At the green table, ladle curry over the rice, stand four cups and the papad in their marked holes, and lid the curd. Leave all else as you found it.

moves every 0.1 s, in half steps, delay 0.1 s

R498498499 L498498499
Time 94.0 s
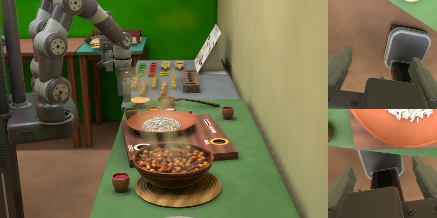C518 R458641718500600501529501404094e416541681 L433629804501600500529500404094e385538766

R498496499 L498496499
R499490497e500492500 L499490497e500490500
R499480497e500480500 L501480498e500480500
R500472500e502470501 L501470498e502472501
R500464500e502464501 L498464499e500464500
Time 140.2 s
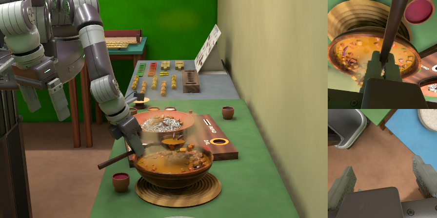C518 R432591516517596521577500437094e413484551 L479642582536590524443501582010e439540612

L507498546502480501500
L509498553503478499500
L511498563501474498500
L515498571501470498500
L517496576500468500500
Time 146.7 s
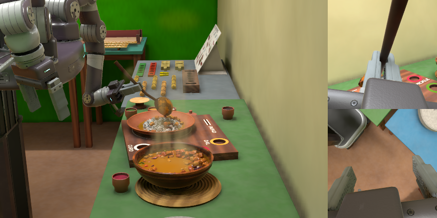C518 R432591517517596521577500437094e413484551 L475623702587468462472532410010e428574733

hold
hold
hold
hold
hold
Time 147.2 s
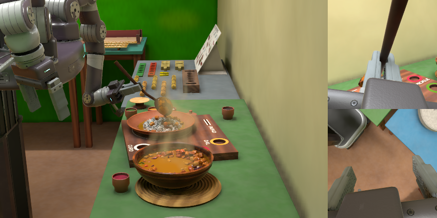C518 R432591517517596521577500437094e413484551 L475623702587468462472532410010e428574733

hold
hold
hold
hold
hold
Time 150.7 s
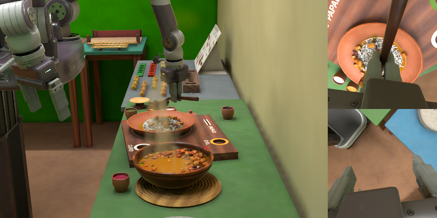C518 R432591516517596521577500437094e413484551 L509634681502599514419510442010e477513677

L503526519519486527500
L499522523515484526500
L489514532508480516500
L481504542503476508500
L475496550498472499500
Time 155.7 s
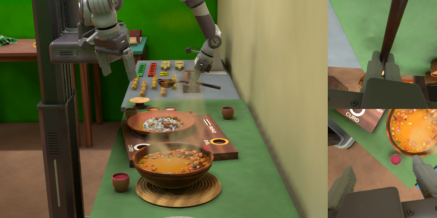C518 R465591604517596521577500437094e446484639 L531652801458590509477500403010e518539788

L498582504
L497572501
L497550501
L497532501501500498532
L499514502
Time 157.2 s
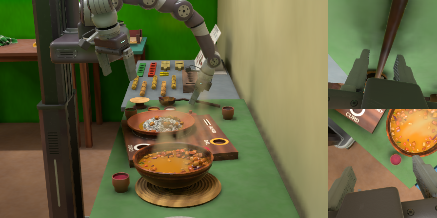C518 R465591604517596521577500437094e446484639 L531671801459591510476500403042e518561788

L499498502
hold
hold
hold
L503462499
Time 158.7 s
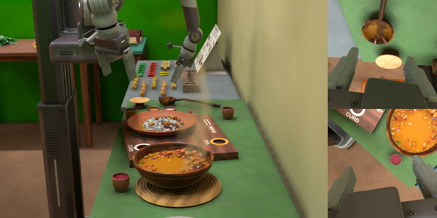C518 R465591604517596521577500437094e446484639 L510644803460591510477501403076e512526791

L497498501499500502500
L497500501
hold
hold
hold
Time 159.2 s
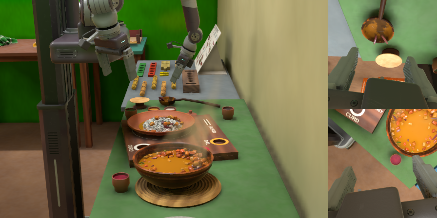C518 R466591604517596521577500437094e446484639 L510644803459591510477500403076e512526791

B494495500
B484485499
L494496498 B473474499
B465467499
B460462499
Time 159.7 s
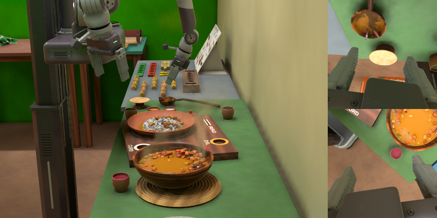C518 R458590598517596521577500437094e440484633 L503644796459591509477499403076e506525786

B460462498
B465467498
B474476499
B486487500
hold
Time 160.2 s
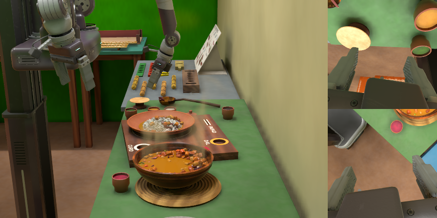C518 R437591580518596522577500436094e420484616 L483643778459591510477501403076e487526768

hold
hold
hold
hold
hold
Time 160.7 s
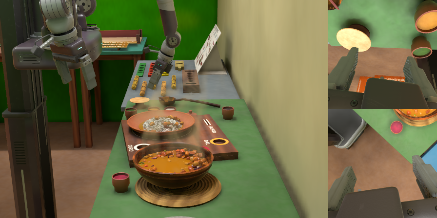C518 R439591581517596521577500436094e419484615 L484644779459591510477500403076e486526767

hold
hold
hold
hold
hold
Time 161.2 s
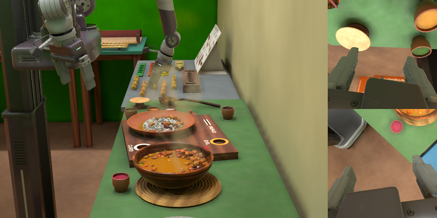C518 R438591581517596521577500436094e419484615 L484644779459591510477500403076e486526767

hold
hold
hold
hold
hold
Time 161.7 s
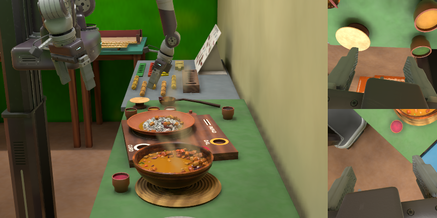C518 R438591580517596521577500436094e419484615 L484643779459591510477500403076e486526767

hold
hold
hold
hold
hold
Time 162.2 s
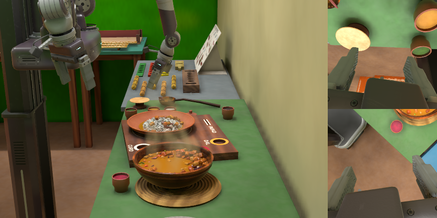C518 R438591580517596521577500436094e419484615 L484643779459591510477500403076e486526767

hold
hold
hold
hold
hold
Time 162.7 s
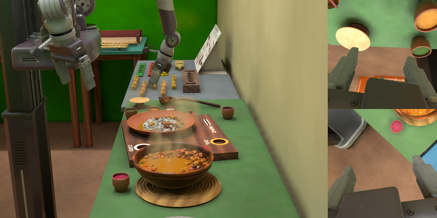C518 R438591580517596521577500436094e419484615 L484643779459591510477500403076e486526767

hold
hold
hold
hold
L513508484495512491500
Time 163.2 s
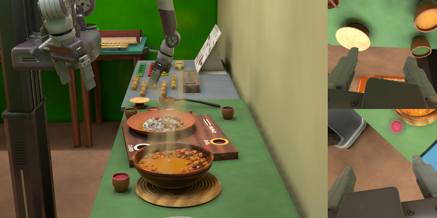C518 R438591580517596521577500436094e419484615 L484643779459591510477500403076e486526767

L526516467490526483500
L532518459487532480500
L532518459487532478500
L532518459487530478500
L532518459487532480500
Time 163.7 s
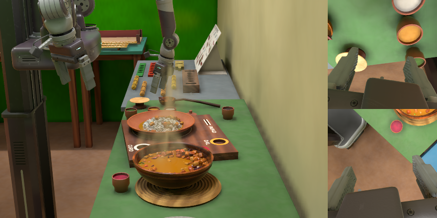C518 R438591580517596521577500436094e419484615 L492648770476597510454497411076e487525762

L531518461487532480500
L531518461485530479500
L532518459485530479500
L531518461487530480500
L518510477493518486500
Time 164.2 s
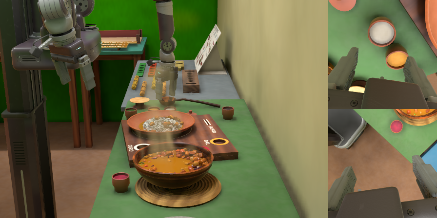C518 R438591580517596521577500436094e419484615 L501653759496600502430498428076e488527756

L507502494
hold
L497500501
hold
hold
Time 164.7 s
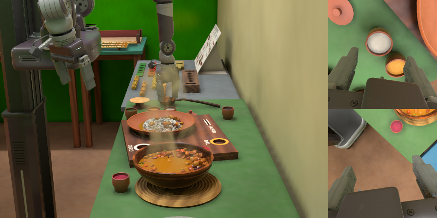C518 R438591580517596521577500436094e419484615 L502654757500600500427500432076e489528755

hold
hold
hold
hold
hold
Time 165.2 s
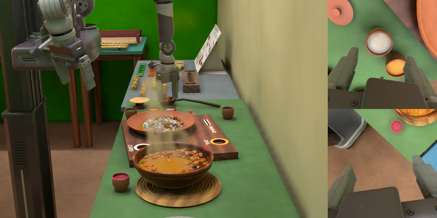C518 R438591580517596521577500436094e419484615 L502654757500600500427500432076e489528755

hold
hold
hold
hold
hold
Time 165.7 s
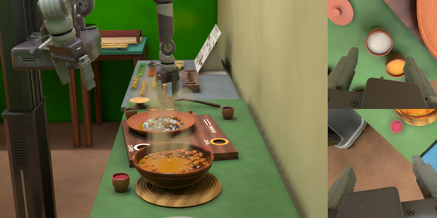C518 R438591580517596521577500436094e419484615 L502654757500600500427500432076e489528755

hold
hold
hold
hold
hold
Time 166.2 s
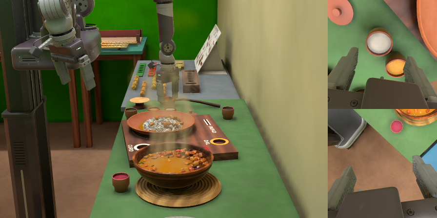C518 R438591580517596521577500436094e419484615 L502654757500600500427500432076e489528755

hold
hold
hold
hold
hold
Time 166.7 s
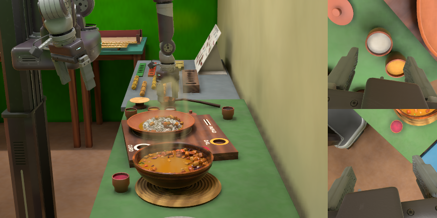C518 R438591580517596521577500436094e419484615 L502654757500600500427500432076e489528755

hold
hold
hold
hold
hold
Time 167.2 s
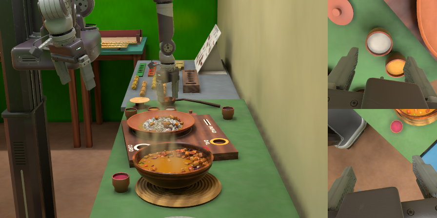C518 R438591580517596521577500436094e419484615 L502654757500600500427500432076e489528755

hold
hold
hold
hold
hold
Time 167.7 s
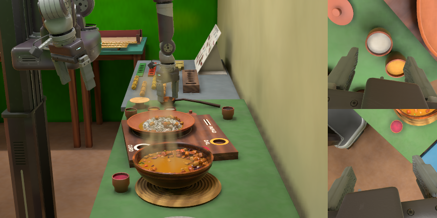C518 R438591580517596521577500436094e419484615 L502654757500600500427500432076e489528755

hold
hold
hold
hold
hold
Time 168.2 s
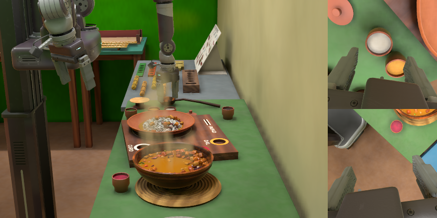C518 R438591580517596521577500436094e419484615 L502654757500600500427500432076e489528755

hold
L504526502
L508552501
L510564502
L509560504
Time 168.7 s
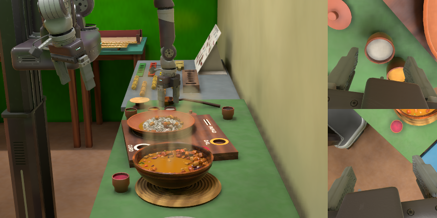C518 R438591580517596521577500436094e419484615 L504661757500600500427500432076e491534755

L504542502
L499522502
hold
hold
hold
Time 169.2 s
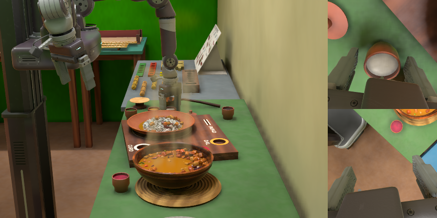C518 R438591580517596521577500436094e419484615 L505669757500600500427500432076e492543756

L500500500498502499471
hold
L497498501500500500500
hold
hold
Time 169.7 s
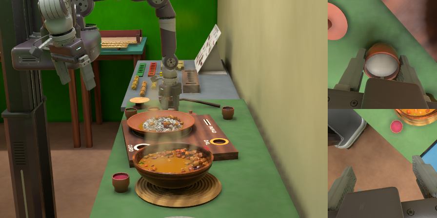C518 R438591580517596521577500436094e419484615 L505669757500600500427500432053e492544756

L499498502500500500494
hold
hold
hold
R511532505498514504482 L497462501
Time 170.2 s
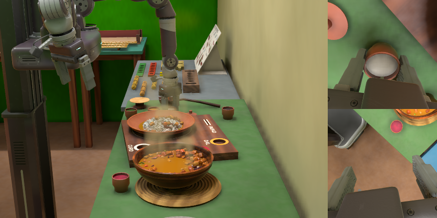C518 R438591580517596521577500436094e419484615 L505669757500600500427500432053e492544756

R526568506497530507500 L497424501
R532584506494536510500 L498404499500498500500
R530582506494536510500 L497406492500496500500
R532582506494536510500 L490426470500494500500
R534580507494536510500 L482456443499494502500
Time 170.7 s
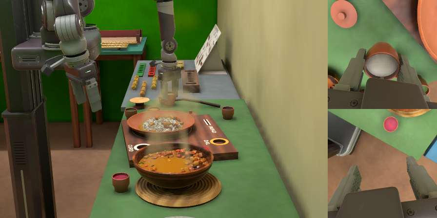C518 R445609582514598514557503418076e425491609 L504650755501600500428501431053e489527755

R536578508494536509500 L477478419499494502500
R536576508494536509500 L476492406500494500500
R537578509494536510500 L471498400500494500500
R537576509494536510500 L471498400498494499500
R536576508494536509500 L471498402498494499500
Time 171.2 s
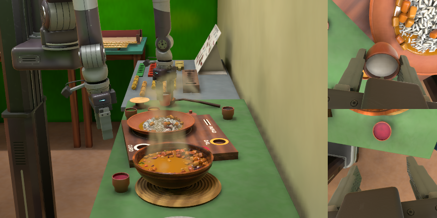C518 R455630584508600506528504404076e438505602 L498646732500600500432500427053e486521737

R533578509494536509500 L471498402500494500500
R524580505494534509500 L474496405500494500500
R514582503494530509500 L475496408500494500500
R506558502496520505500 L474498405498494499500
L473498403498494499500
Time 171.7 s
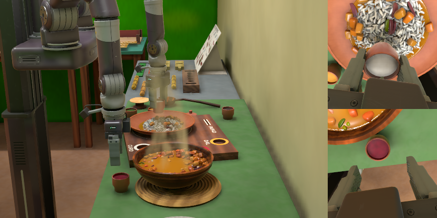C518 R462651585500600501498501400076e453523595 L492646707500600501436501423053e479521716

R499500502498502499500 L471498402500494500500
L471496400498494499500
L472498398498494499500
L472498398497492501500
L471498400497494501500
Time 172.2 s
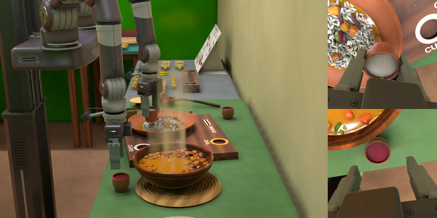C518 R462653585500600500496500400076e455526594 L485646681500600501441501419053e469523698

L471500400498494499500
L474514405498492499500
L475528412498492499500
L483526441498494499500
L493510475
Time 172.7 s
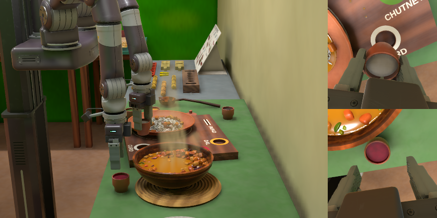C518 R462653585500600500496500400076e455526594 L478651656500600501446501416053e459531686

hold
hold
hold
hold
hold
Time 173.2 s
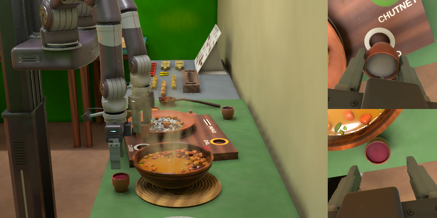C518 R462653585500600500496500400076e455526594 L478651655500600500447500415053e458534684

hold
hold
hold
hold
hold
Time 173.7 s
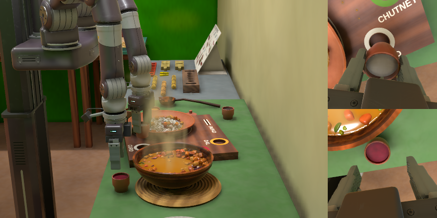C518 R462653585500600500496500400076e455526594 L478651655500600500447500415053e458534684

hold
hold
hold
hold
hold
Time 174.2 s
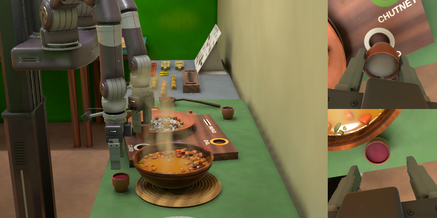C518 R462653585500600500496500400076e455526594 L478651654500600500447500415053e458534684

hold
hold
hold
hold
hold
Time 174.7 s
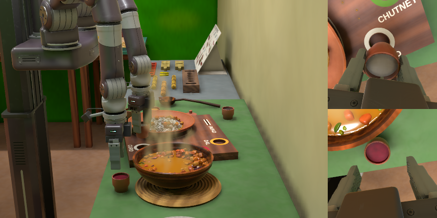C518 R462653585500600500496500400076e455526594 L478651654500600500447500415053e458534684

hold
hold
hold
hold
hold
